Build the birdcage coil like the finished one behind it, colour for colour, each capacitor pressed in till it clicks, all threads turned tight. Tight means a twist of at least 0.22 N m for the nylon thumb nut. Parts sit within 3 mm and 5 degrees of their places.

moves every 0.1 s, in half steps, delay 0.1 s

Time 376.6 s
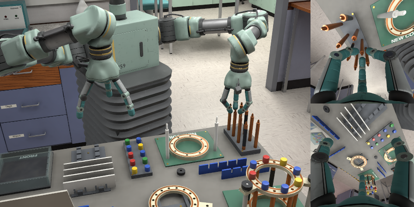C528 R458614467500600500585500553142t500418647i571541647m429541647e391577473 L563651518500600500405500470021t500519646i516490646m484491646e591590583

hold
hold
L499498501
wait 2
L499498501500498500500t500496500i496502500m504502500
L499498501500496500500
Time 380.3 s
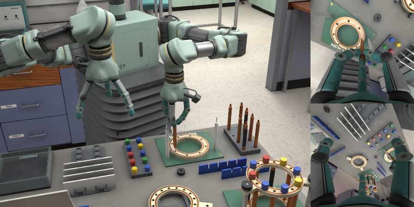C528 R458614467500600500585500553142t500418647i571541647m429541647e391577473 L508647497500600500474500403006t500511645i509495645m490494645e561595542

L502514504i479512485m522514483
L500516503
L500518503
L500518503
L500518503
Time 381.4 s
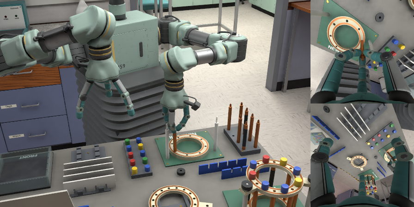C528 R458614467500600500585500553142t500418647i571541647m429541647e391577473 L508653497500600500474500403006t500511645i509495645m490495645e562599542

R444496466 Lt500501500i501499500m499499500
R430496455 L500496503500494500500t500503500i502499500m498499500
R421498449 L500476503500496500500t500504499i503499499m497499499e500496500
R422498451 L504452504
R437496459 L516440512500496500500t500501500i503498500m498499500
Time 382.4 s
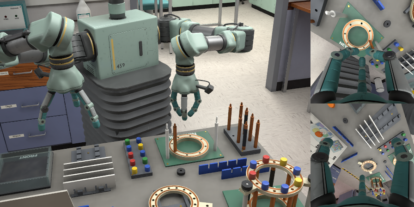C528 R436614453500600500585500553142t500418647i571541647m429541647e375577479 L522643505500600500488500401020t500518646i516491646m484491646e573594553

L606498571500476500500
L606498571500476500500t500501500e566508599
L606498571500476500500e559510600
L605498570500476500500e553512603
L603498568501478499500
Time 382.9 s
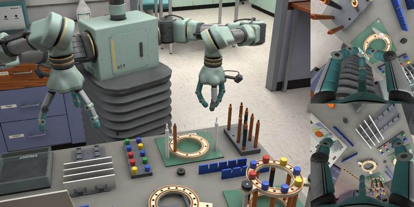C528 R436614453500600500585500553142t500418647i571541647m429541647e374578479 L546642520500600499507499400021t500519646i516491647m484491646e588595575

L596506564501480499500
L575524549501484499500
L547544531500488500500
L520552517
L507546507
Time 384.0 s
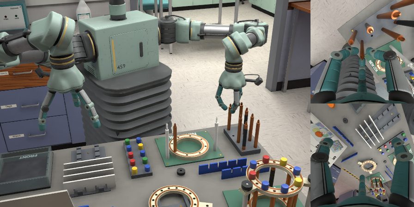C528 R436614453500600500585500553142t500418647i571541647m429541647e375578479 L561653529500600500519500402021t500519646i516491647m484491646e595602591

R500496503
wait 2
R500496503 L500498503500498500500t500496501i495503500m503502501
L500498503500496500500
L499498501500494500500t500495500i495503500m504502500
L499498501500494500500t500494500i496502500m505503500
L499498501500494500500t500493497i492504496m508505496
L500494503500494500500t500488494i485509491m515509491
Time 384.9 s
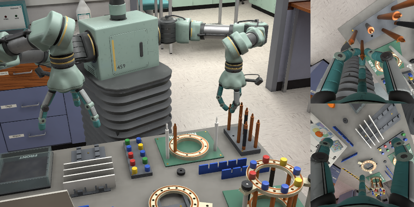C528 R436614453500600500585500553142t500418647i571541647m429541647e375577479 L561653529500600500522500402010t500513647i511494647m489493647e595602591

L500480503t500488493i484509490m516509490
L496462502t500490495i487508492m513508492
L479440496i487507492
L456428491500502500500t500491495i488507492
L426436482
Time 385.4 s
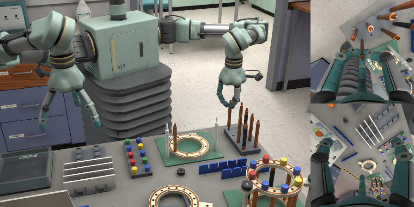C528 R436614453500600500585500553142t500418647i571541647m429541647e375577479 L559646529500600500524500403007t500511646i509495646m490494646e594597588

L403456477500504500500
L386478471500504500500
L381490472500504500500t500489494i486507492m514508491
L379498473500504500500
L382502473
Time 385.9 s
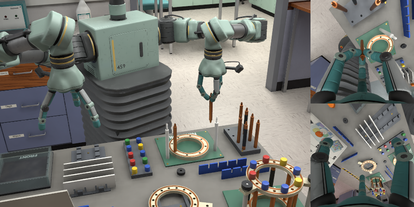C528 R436614453500600500585500553142t500418647i571541647m429541647e375577479 L537639523501600500522500402006t500511646i509495646m490494646e585594569

L386512474499504501500t500489494i485508491m515509491e437524404
L395522477m515509490
L420534482500504503500
R502496504 L450536488
L479528496
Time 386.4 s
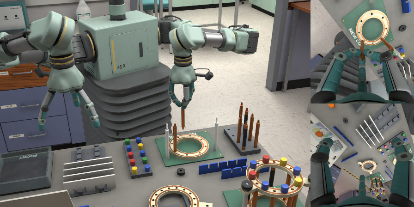C528 R436614453500600500585500553142t500418647i571541647m429541647e375577479 L514643518500600500519500402006t500511646i509495646m490494646e573599552

hold
hold
hold
hold
hold
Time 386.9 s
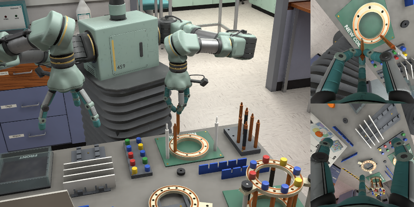C528 R436614453500600500585500553142t500418647i571541647m429541647e375577479 L512646517500600500519500402006t500511646i509495646m490494646e572601552

hold
hold
L503498503
hold
L502498504
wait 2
L500502503
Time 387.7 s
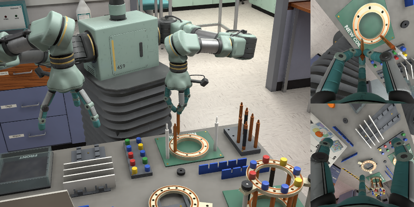C528 R436614453500600500585500553142t500418647i571541647m429541647e375577479 L512646518500600500519500402006t500511646i509495646m490494646e572601552

L500506503
L500512503
L500514503499500499500
L500516503
L500518503
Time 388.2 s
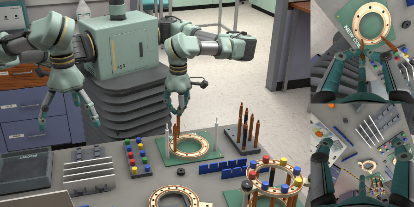C528 R436614453500600500585500553142t500418647i571541647m429541647e375577479 L512649518500600500519500402006t500511646i509495646m490494646e572603552

L500518503
L500518503
L502512504
hold
hold
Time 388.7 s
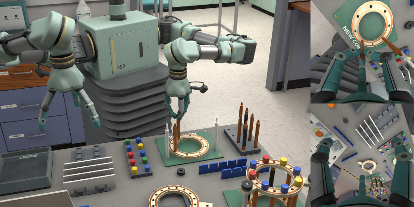C528 R436614453500600500585500553142t500418647i571541647m429541647e375577479 L512653518500600499519499402006t500511646i509495646m490494646e573605552

Lt500488494i485508490m515510490
hold
Lt500491495i488506493m512508493
L501500501500502500500t500497498i496502498m504503498
L501500501500504500500t500501500i501500500m500499500
L500500503500506500500t500502500i502499500m498499500
L500496503500506500500t500503500i503498500m497498500
L500474503t500504500i503498500m497498500
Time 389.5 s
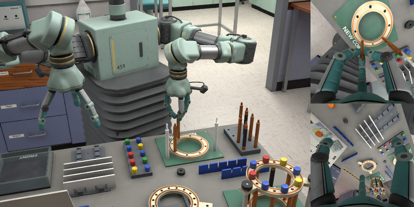C528 R436614453500600500585500553142t500418647i571541647m429541647e375577479 L513653518500600500516500401011t500514646i511494646m488493646e573605552

L503450503500502500500t500504500i505497500m496498500
L518438504500504500500
L541444506500508500500t500502500
L574462507500512500500i501499501
L601480510500516500500
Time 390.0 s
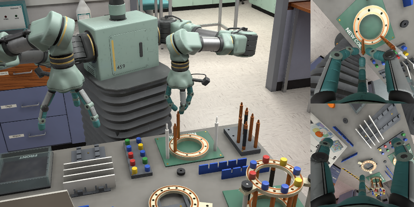C528 R436614453500600500585500553142t500418647i571541647m429541647e375577479 L517643518500600500512500401021t500518646i516491646m484491646e576596556

L618492513500520500500
L623496513500520500500e551492582
L623498513500522500500
L625498511500520500500
L625498511499522499500
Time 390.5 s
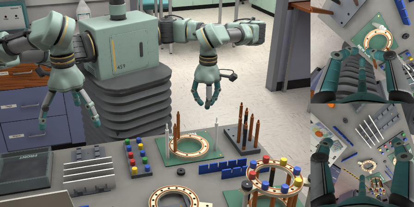C528 R436614453500600500585500553142t500418647i571541647m429541647e375577479 L543642519500600500497500400021t500519646i516491647m484491646e588594575

L625500511499520499500
L619502511499520499500
L611508512500518500500
L585526509501514499500
L555544506501510499500
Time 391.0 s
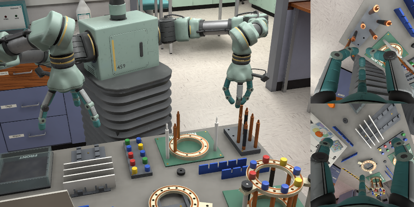C528 R436614453500600500585500553142t500418647i571541647m429541647e375577479 L569643521499600500482500402021t500519646i516491647m484491646e593592588

L524550504
L509544503499502499500
L500528503
hold
hold
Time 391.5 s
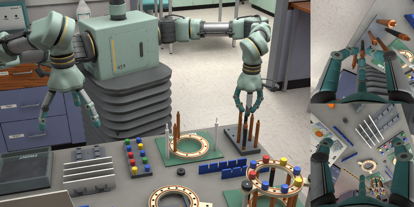C528 R436614453500600500585500553142t500418647i571541647m429541647e375577479 L575653521500600500479500402021t500519646i516491647m484491646e594597589

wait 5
L499496501
hold
hold
L499498501500498500500t500496501i495503500m503502501
L499498501500496500500
L499498501500494500500t500495500i495503500m504502500
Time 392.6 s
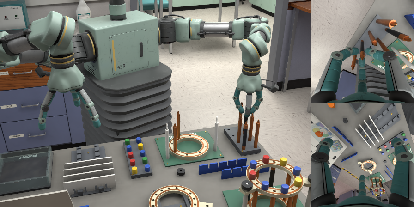C528 R436614453500600500585500553142t500418647i571541647m429541647e375577479 L574653521500600500480500402016t500516647i513492647m486492647e594597589

L499498501500494500500t500495500i496502500m505503500
L497498503500494500500t500494497i492505496m508505496
L497494503500494500500t500497500i498501500m501501500
L497480503t500495497i493504496m507504496
L493458502t500490495i487507492m513507492
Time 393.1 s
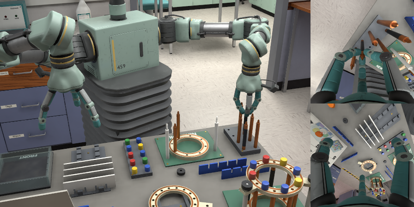C528 R436614453500600500585500553142t500418647i571541647m429541647e375577479 L574652521500600500485500401009t500512647i510494647m489493647e594597589

L470436496t500488494i484509490m516509490
L442426489500502500500t500490495i486508492m514508492
L409438482
L386460477500504500500
L372480477m513508492
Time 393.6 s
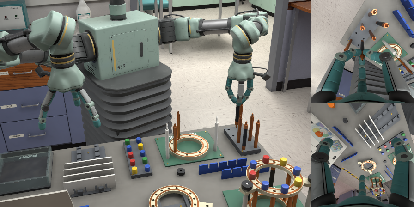C528 R436614453500600500585500553142t500418647i571541647m429541647e375577479 L560639518501600500484500401007t500511646i509495646m490494646e590589581

L369492475499504501500
L369496478t500491495i487507492e456512410
L371498476500504500500e448514406
L371498476i488507493m512508493
L369502475500504500500i487507492
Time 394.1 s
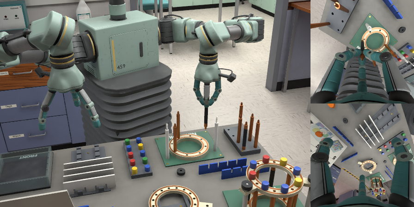C528 R436614453500600500585500553142t500418647i571541647m429541647e375577479 L531639513501600500481500402007t500511646i509495646m489494646e580590562

L372512477t500490495m513508492
L382522479499502501500
L409532485500502503500
L440538490
L472528498
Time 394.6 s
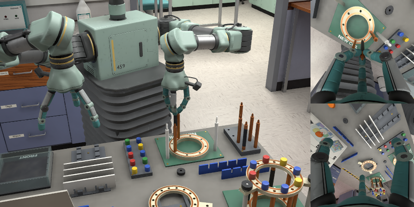C528 R436614453500600500585500553142t500418647i571541647m429541647e375577479 L507644508500600500479500402007t500511646i509495646m489494646e566595546

hold
hold
hold
hold
hold
hold
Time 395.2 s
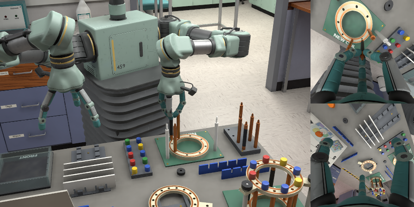C528 R436614453500600500585500553142t500418647i571541647m429541647e375577479 L506646508500600500479500402007t500511646i509495646m489494646e565596545

L503498503
hold
hold
hold
L502502504
L503506506
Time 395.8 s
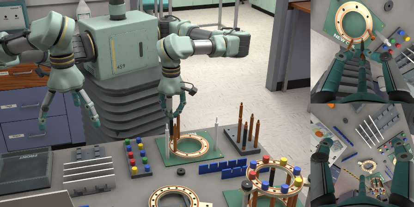C528 R436614453500600500585500553142t500418647i571541647m429541647e375577479 L506646508500600500479500402007t500511646i509495646m489494646e565596545

L503512506
L502514504
L500518503
L500518503499500499500
L500520503
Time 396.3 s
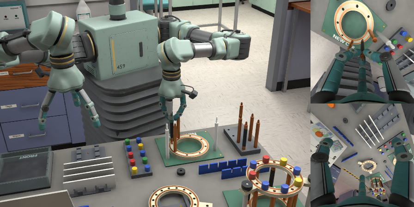C528 R436614453500600500585500553142t500418647i571541647m429541647e375577479 L506650508500600500479500402007t500511646i509495646m489494646e565599545

L500518503
L500512503
hold
hold
L500502503500502500500t500495497i493504496m507504496
L500500503500506500500t500499500i499500500m501500500
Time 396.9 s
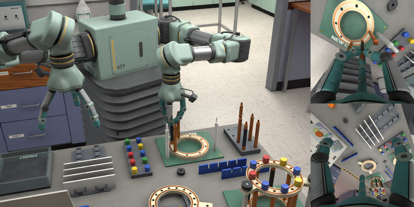C528 R436614453500600500585500553142t500418647i571541647m429541647e375577479 L506652508501600500479500402006t500511646i509495646m489494646e565601545

Lt500501500i501499500m499499500
L502496504500506500500t500503500i502499500m498499500
L502476504t500504500i503498500m497498500
L507450507500504500500t500505500i506497500m496498500
L529438513500504500500e517462519
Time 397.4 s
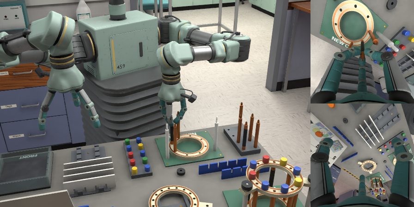C528 R436614453500600500585500553142t500418647i571541647m429541647e375577479 L506651508501600500475500403014t500515646i512493647m486492646e566598546

L559444526500506500500e542470543
L590466536500510500500t500501500
L613480544500512500500
L623494548500514500500
L624498549500514500500
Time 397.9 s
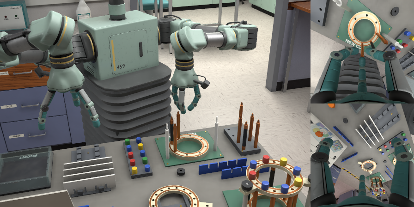C528 R436614453500600500585500553142t500418647i571541647m429541647e375577479 L523642514500600500469500405021t500518646i516491647m484491647e579592560

L621498550500514500500
L621498550500514500500
L623498548500514500500
L623500548500514500500
L620502548500514500500
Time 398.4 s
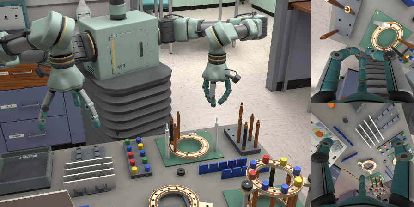C528 R436614453500600500585500553142t500418647i571541647m429541647e375577479 L551642524500600499459499409021t500518646i516491647m484491647e592591584

L613506544501514499500
L589524535501510499500
L560542524500508497500
L529552513
L510546507
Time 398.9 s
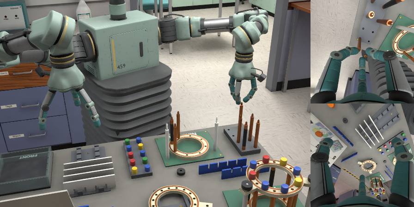C528 R436614453500600500585500553142t500418647i571541647m429541647e375577479 L572647531500600500451500413021t500518646i516491647m484491647e596593598

L500528503500500500500
L499512501
hold
hold
hold
hold
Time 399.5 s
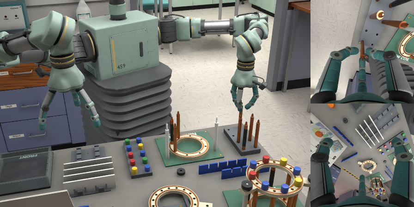C528 R436614453500600500585500553142t500418647i571541647m429541647e375577479 L572653531500600500451500413021t500518646i516491647m484491647e596596598

L499498501
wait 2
L497498503500498500500t500496500i496502500m504502500
L496498502500496500500
L496498502500494500500t500496500i495502500m504502500
L499498501500494500500t500496500i495503500m505503500
L500498503500492500500t500499500i499501499m501501499
L500494503t500495497i492505495m508505495
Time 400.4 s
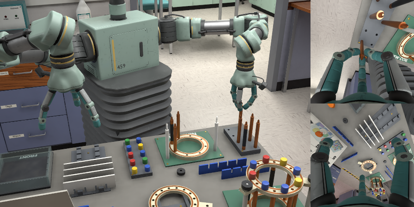C528 R436614453500600500585500553142t500418647i571541647m429541647e375577479 L572653531500600500454500411010t500513646i511493647m489493647e596596598

L499478501t500489494i485508490m515508490
L494458497500498500500t500484491i479511486m521511486
L477436484t500482489i476513483m524513483
L454426467500500500500t500481489i476514482m524514482
L429438446500502500500
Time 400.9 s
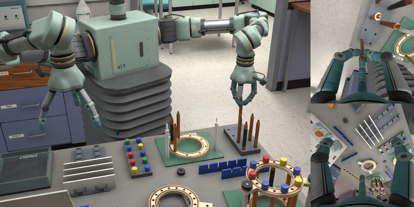C528 R437614453500600500585500553142t500418647i571541647m429541647e375577479 L570646530500600500456500410006t500511645i509495645m491495645e595591594

L411458431500504500500
L401480424t500482489i476513482e461494391
L396490420500504500500e454504386
L396498423
L396498423499504501500
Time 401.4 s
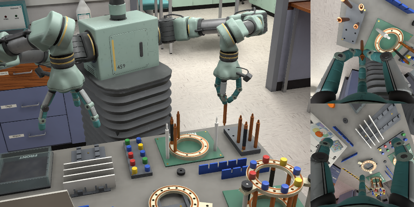C528 R436614453500600500585500553142t500418647i571541647m429541647e375577479 L549639514500600500454501411006t500511645i509495645m490495645e585588571

L396500423
L398502422497504500500
L401510424
L408520429499504499500
L429532446i477513483
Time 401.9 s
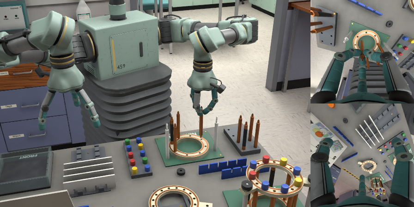C528 R436614453500600500585500553142t500418647i571541647m429541647e375577479 L526640497500600500452500412006t500511645i509495645m490495645e568588549

L453538466
L480528486499500501500
hold
hold
L500496503
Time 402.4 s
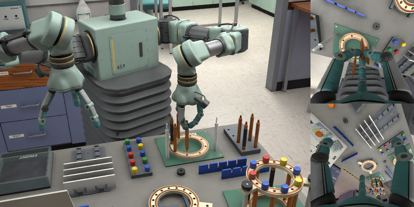C528 R436614453500600500585500553142t500418647i571541647m429541647e375577479 L518646490500600500451500413006t500511645i509495645m490495645e563592544

hold
hold
L500502503
L500508503
L500514503
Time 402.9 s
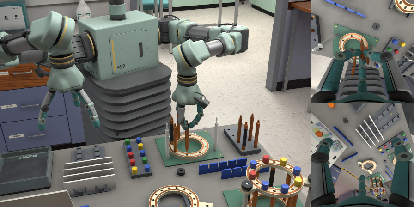C528 R436614453500600500585500553142t500418647i571541647m429541647e375577479 L518646490500600500451500413006t500511645i509495645m490495645e563592544

L500516503
L500516503
L500518503
L500518503
L500518503
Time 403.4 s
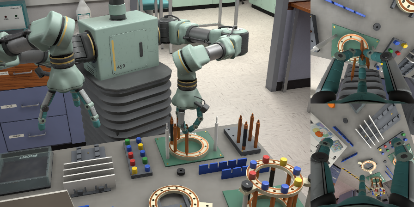C528 R436614453500600500585500553142t500418647i571541647m429541647e375577479 L517651490500600500451500413006t500511645i509495645m490495645e563595544

L500512503
hold
hold
L500498503500498500500t500486492i482510488m518510488
L500498503500496500500t500495498i494503497m507504497
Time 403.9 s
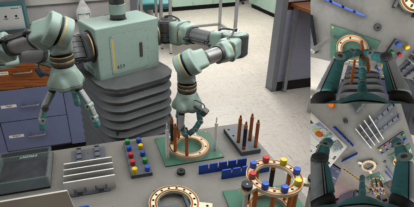C528 R436614453500600500585500553142t500418647i571541647m429541647e375577479 L517653490500600500451500413006t500511645i509495645m490495645e563596544

L500498503500494500500t500501500i501500500m499500500
L500494503500494500500t500502500i502499500m498499500
L502474504t500503500i502499500m497499500
L504450504500496500500i502499500m498499500e499478501
L520438505499492501500t500502500
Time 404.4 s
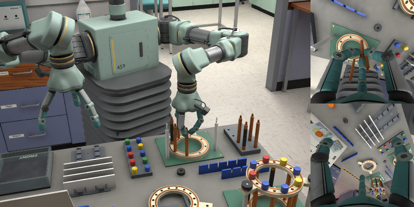C528 R436614453500600500585500553142t500418647i571541647m429541647e375577479 L518649490500600500455500411013t500515645i512493645m487493646e563594544

L540442510499484501500t500502500i502498500m498498500
L572458514500472500500t500503501i503498501m497498501
L598472519500462500500t500503501
L618484521500458500500
L624490521500456500500
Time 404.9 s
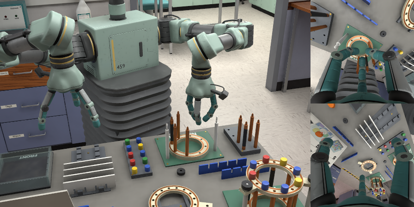C528 R436614453500600500585500553142t500418647i571541647m429541647e375577479 L534641492500600500475500403020t500518646i515491646m484491646e571590552

L624496521500456500500i501499500
L621502521500454500500
L619510523500456500500
L611518520500458500500
L585534515499468499500
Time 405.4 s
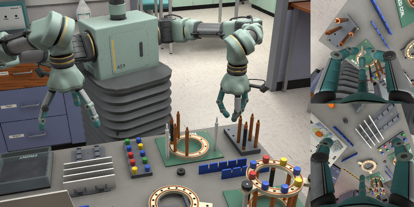C528 R436614453500600500585500553142t500418647i571541647m429541647e375577479 L561642496499600500509500400021t500518646i516490646m484491647e581591564

L555548511500478497500
L526554508
L509546505e501540496
L500528503e498530493
Le497520494
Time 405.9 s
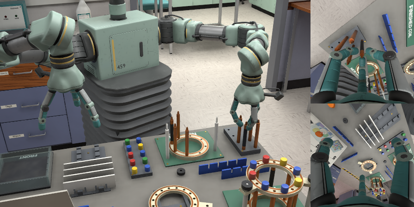C528 R436614453500600500585500553142t500418647i571541647m429541647e375577479 L568652497500600500518500402021t500518646i516490646m484491647e583598566

L499500501499500501500
hold
L500496503
hold
hold
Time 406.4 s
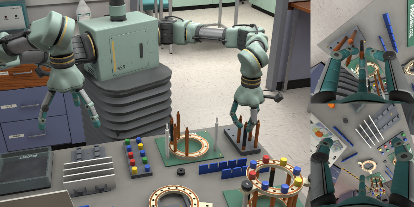C528 R436614453500600500585500553142t500418647i571541647m429541647e375578479 L568653497500600500518500402021t500518646i516490646m484491647e583599566

hold
L502500504
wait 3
L500498503500498500500t500496500i497502500m503502500
L500496503500496500500t500495500i496502500m504502500
L500496503500494500500t500495500i496502500m504502500
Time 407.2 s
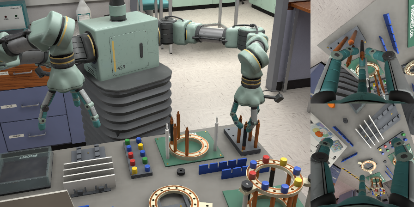C528 R436614453500600500585500553142t500418647i571541647m429541647e375578479 L568653497500600500519500402016t500515646i514492646m486492647e584599566

L500496503500492500500t500495500i496502500m504503500
L500498503500492500500i496503500m503502500
L499496504500494500500t500492496i490506494m511506494
L497482503t500486492i482510488m518510487
L496462504t500487492i484509489m517510488
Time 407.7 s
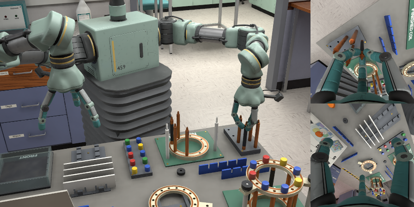C528 R436614453500600500585500553142t500418647i571541647m429541647e375578479 L568652497500600500524500403007t500511646i510494646m490494646e583599566

L482438510t500489494i486508491m514508491
L462428522t500490494
L433436535500502500500t500489494
L411454547500504500500i486509491m515508491
L395476555500504500500t500488493i485509490m516509490
